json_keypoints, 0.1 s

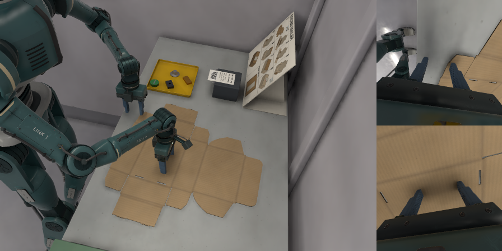R 492 -34 16, 9 -2 -100, -18 -98 0, 80. L 330 188 29, 9 -7 -99, 98 -16 10, 51. Base. Camera 552 -803 1016, 0 69 -72, 99 9 8
{"right": {"points": [481.6, -32.3, 135.1, 501.5, 14.9, 15.6, 483.3, -83.4, 15.6]}, "left": {"points": [318.3, 195.7, 148.3, 364.4, 182.0, 32.8, 294.8, 193.3, 25.4]}, "base": [0.0, 0.0, 0.000]}

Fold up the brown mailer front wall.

{"right": {"points": [479.5, -33.1, 125.3, 498.3, 14.3, 5.7, 480.4, -84.1, 5.7]}, "left": {"points": [312.2, 165.8, 152.8, 342.6, 156.4, 34.7, 295.5, 164.5, 31.6]}, "base": [0.1, 0.0, 0.000]}
